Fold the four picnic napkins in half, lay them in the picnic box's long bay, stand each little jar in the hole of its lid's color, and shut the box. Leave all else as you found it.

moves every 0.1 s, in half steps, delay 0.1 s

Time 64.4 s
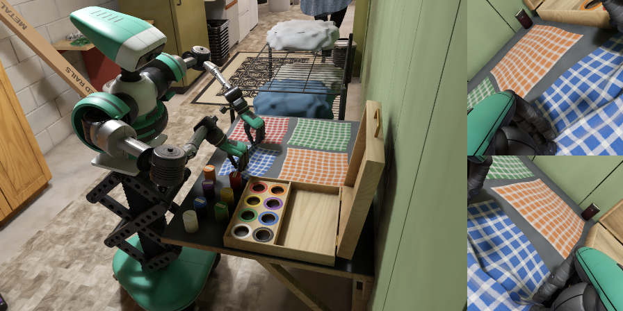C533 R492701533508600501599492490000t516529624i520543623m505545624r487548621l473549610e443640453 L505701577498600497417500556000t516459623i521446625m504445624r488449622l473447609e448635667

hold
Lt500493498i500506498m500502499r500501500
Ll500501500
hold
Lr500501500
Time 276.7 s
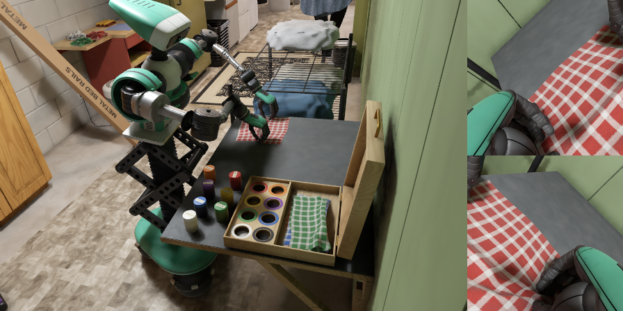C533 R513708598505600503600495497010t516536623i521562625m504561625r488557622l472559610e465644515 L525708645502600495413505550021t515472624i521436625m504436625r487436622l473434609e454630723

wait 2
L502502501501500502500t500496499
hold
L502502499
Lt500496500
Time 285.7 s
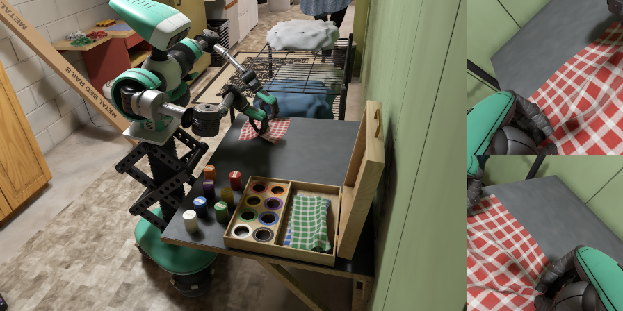C533 R513700599501600504600499497000t516543623i521557625m504557625r488553622l472554609e466640515 L526708644502600495413505550007t516462623i521441624m504438625r487442622l472440609e455631723

Lt500503501
Lr500501500l500501500
Lt500498500i500502500m500502500
Lt500496498i500504499m500503499
Lt500495498r500501500l500501500
L500500500501500502500i500503499m500503499r500502500
Ll500501500
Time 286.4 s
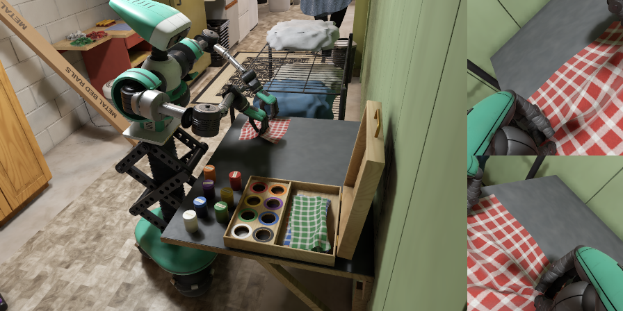C533 R513700599501600504600499497000t516543623i521557625m504557625r488553622l472554609e466640515 L526708644502600495413505550002t516459622i521443624m504440625r487444622l472442609e455631723

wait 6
Lt500498499
Lt500497499
hold
Li500502500
L500498500
L500496500t500498500
L500494500m500501500l500501500
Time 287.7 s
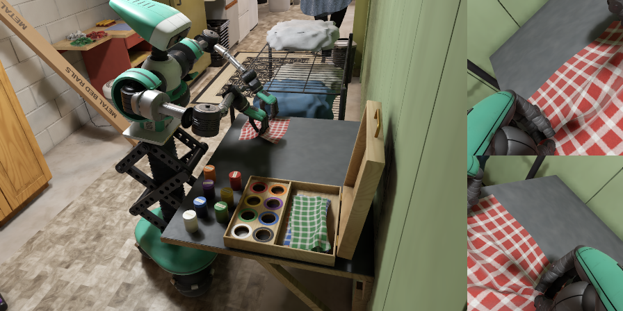C533 R513700599501600504600499497000t516543623i521557625m504557625r488553622l472554609e466640515 L526708644501600495413504550000t516457622i521443625m504442624r487446622l472443609e456631723

L500492500t500497499
L500492500i499503499
L498492501m500501500r500501500l500501500
L498492501
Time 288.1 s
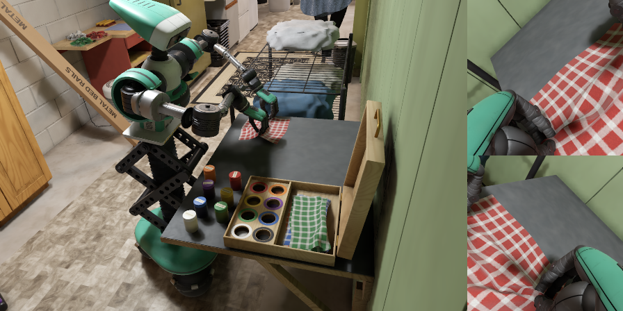C533 R513700599501600504600499497000t516543623i521557625m504557625r488553622l472554609e466640515 L526706644501600495413504550000t516457622i521443625m504443624r487446622l472444609e455630723

R500498500 L499490498i500503499
R499494498499502498500 L499486498
R499492498 L500482500500498500500
R499492498499502498500 L500478500
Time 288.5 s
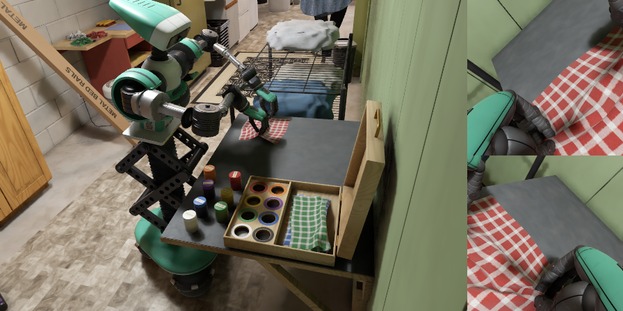C533 R513699599502600504600498497000t516543623i521557625m504557625r488553622l472554609e466639515 L526704644501600495413504550000t515457622i521444625m504443624r487447622l472445609e455630723

R499490498499502498500 L500478500500498500500
R499490498499502498500 L500480500499498498500
R499490498499502498500 L500480500499498498500
R499490498499502498500 L500478500499498498500
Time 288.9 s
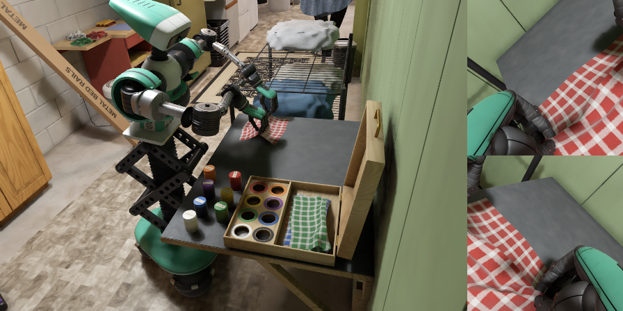C533 R513697598503600503600497495000t516543623i521557625m504557625r488553622l472554609e466639515 L526700644502600495413504548000t515457622i521444625m504443624r487447622l472445609e453629724

R500490500501502498500 L502478499
R500492500501502498500 L502482499500498500500
R500494500499502498500 L500488500
hold
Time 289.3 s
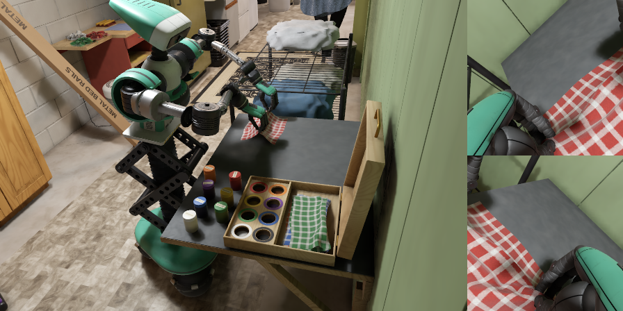C533 R513696598505600504600495494000t516543623i521557625m504557625r488553622l472554609e466638515 L527696644503600495412505547000t515457622i521444625m504443624r487447622l472445609e452629724

L500498500
R499500498
hold
hold
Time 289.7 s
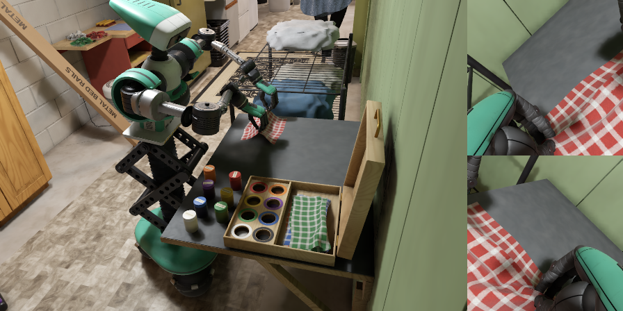C533 R513695598505600503600495493000t516543623i521557625m504557625r488553622l472554609e466638515 L527695644503600495412505547000t515457622i521444625m504443624r487447622l472445609e452628724

R500496500 L500494500
R500490500 L500490500499500498500
R500482500499502498500 L500482500
R499474498 L500476500498500499500
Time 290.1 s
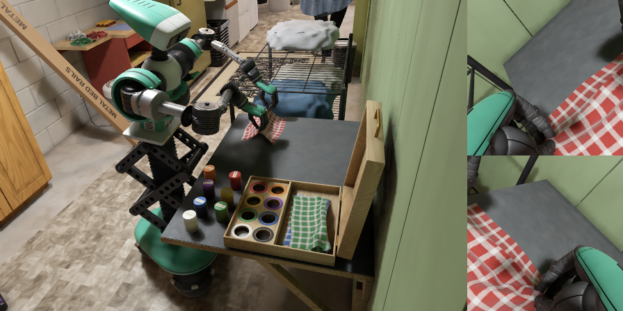C533 R513694598506600503600495493000t516543623i521557625m504557625r488553622l472554609e466637515 L527694644504600494412506547000t515457622i521444625m504443624r487447622l472445609e452628724

R499468498499502496500 L502468499498500499500
R501464498499502496500 L504462499499500496500
R501462498501502496500 L503462497499500496500e493504504
R501462498501502498500 L503462497
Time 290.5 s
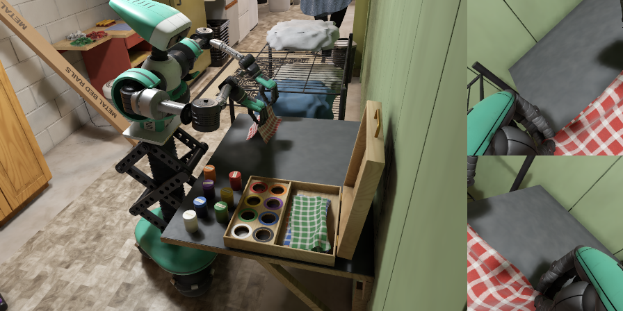C533 R513687598508600503599492491000t516543623i521557625m504557625r488553622l472554609e466634514 L527687644506600494412508547000t515457622i521444625m504443624r487447622l472445609e450627724

R501464496499504498500e499492498 L503462497497500497500
R504464493499504496500 L505464494
R507466488498502494500 L509464487497500497500
R511464480498500494500 L511464480498500494500
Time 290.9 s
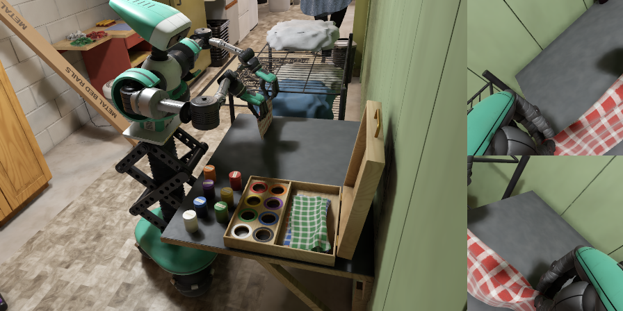C533 R514680596511599502599489489000t516543623i521557625m504557625r488553622l472554609e466632514 L528679643507599492412510547000t515457622i521444625m504443624r487447622l472445609e449628725

R514466475498500494500 L514466475498500494500
R515468473500500494500 L515468473496500495500
R514468471500502494500 L516468470496500495500
R514468469498502494500 L516468470496500493500
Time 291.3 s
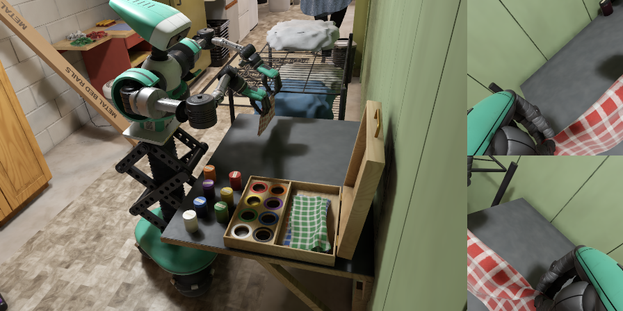C533 R517672591515599502598485489000t516543623i521557625m504557625r488553622l472554609e464629510 L531672638511599490413515546000t515457622i521444625m504443624r487447622l472445609e453628724

R515472464498500494500 L515472466
R514476463500500494500 L514476461498500494500
R512482455500500494500 L511480453498500494500
R512486447 L510484447496498495500
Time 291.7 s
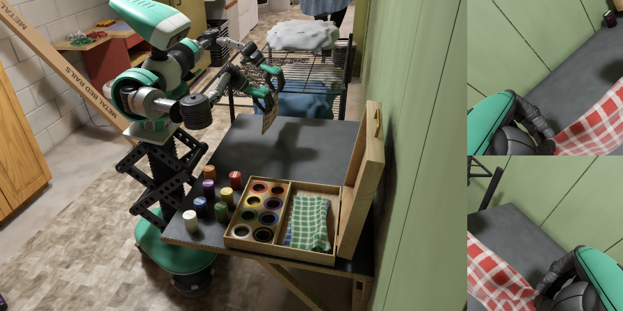C533 R520667584520598501597481488000t516543623i521557625m504557625r488553622l472554609e460626504 L535667630515598488413519546000t515457622i521444625m504443624r487447622l472445609e460629721

R510488443499500496500 L510488443496498495500
R510490441498502494500 L510492441
R510492441 L510492441499500496500
R508492441499500496500 L510492441498500494500
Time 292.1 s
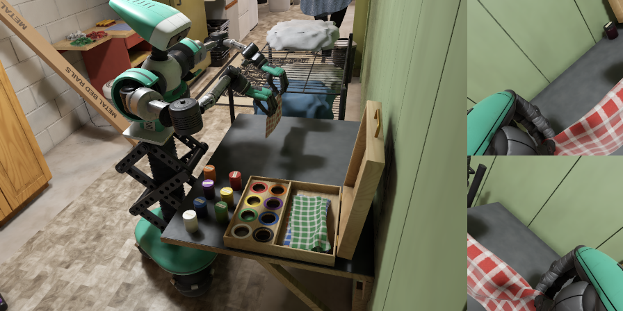C533 R523665571523597500597477488000t516543623i521557625m504557625r488553622l472554609e453626496 L537665618518597486413522545000t515457622i521444625m504443624r487447622l472445609e471630716

R508490441501500496500 L508492441498500494500e548500463
R509492443500500494500 L508492441
R510492447 L508492448499500496500
R507494454499502496500 L507494454497500497500
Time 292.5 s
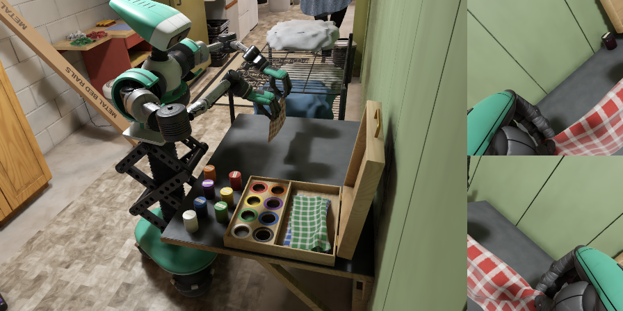C533 R525663559526596500596474488000t516543623i521557625m504557625r488553622l472554609e445626489 L539663606521597486414525545000t515457622i521444625m504443624r487447622l472445609e482631707

R505494467 L505496467497500497500
R503496480499500498500 L503496480
L500498492
R499500498
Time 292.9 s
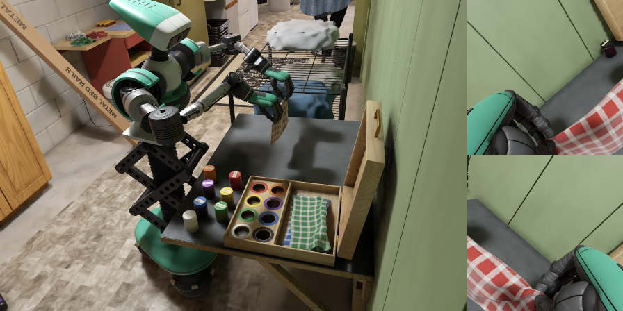C533 R526662553528596500595472488000t516543623i521557625m504557625r488553622l472554609e440626485 L540662600523596484415528544000t515457622i521444625m504443624r487447622l472445609e487631702

hold
hold
hold
B500499500
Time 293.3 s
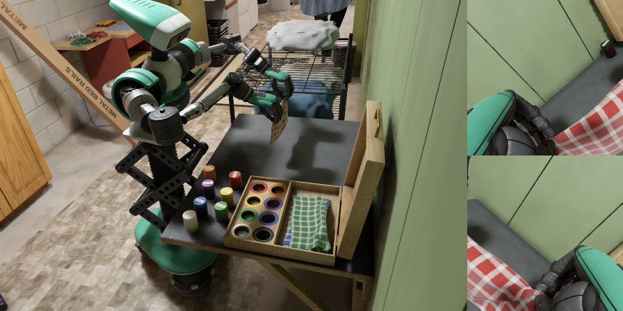C533 R526662553528596500595472488000t516543623i521557625m504557625r488553622l472554609e440627485 L540662600523596484415528544000t515457622i521444625m504443624r487447622l472445609e487631702

B502492500
B505480500
B508467500
B510456500
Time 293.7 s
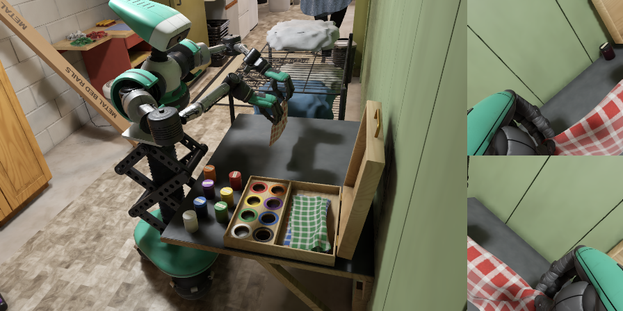C533 R526662549528596499595472488000t516543623i521557625m504557625r488553622l472554609e439627481 L540662596523596483415528544000t515457622i521444625m504443624r487447622l472445609e487631698

B513447501
B514441501
B515438500
B514440500
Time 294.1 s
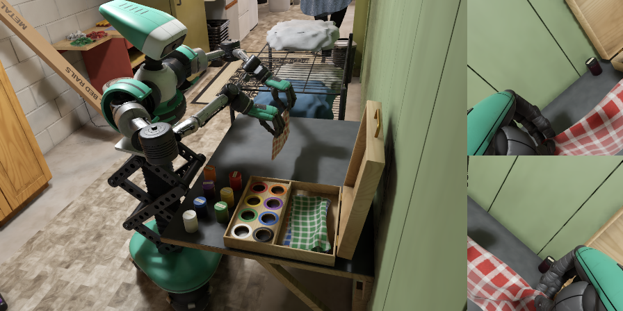C533 R525662524528596500595472488000t516543623i521557625m504557625r488553622l472554609e439627459 L539662571523596484415528544000t515457622i521444625m504443624r487447622l472445609e486631676

B513444501
B511452500
B510462500
B506475500
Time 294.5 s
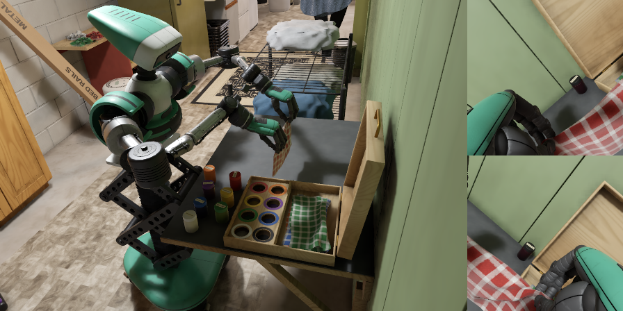C533 R523662500528596500595472488000t516543623i521557625m504557625r488553622l472554609e437627435 L537662547523596485415528544000t515457622i521444625m504443624r487447622l472445609e484631652

B503488500
hold
hold
hold
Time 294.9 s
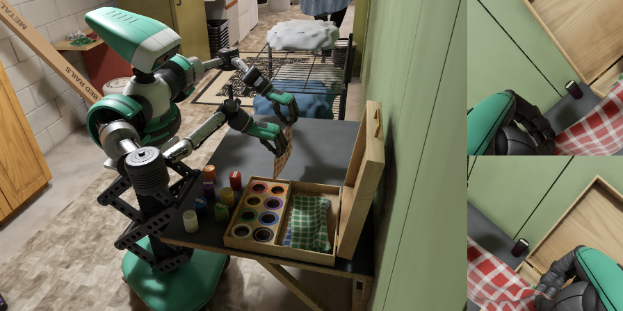C533 R523662496528596500595472488000t516543623i521557625m504557625r488553622l472554609e437627428 L538662543523596484415528544000t515457622i521444625m504443624r487447622l472445609e484631645

hold
hold
hold
hold
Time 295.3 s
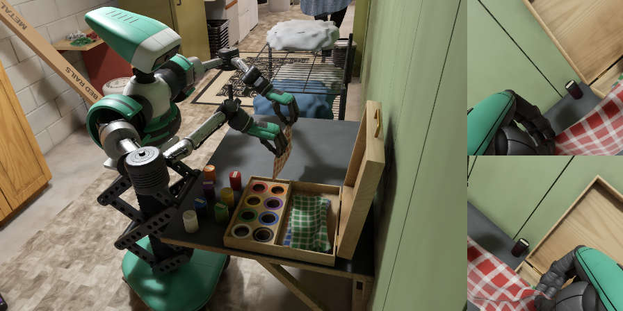C533 R523662496528596500595472488000t516543623i521557625m504557625r488553622l472554609e437627428 L538662543523596484415528544000t515457622i521444625m504443624r487447622l472445609e484631645

hold
hold
R498500492 L498500492
R496500487 L496500487
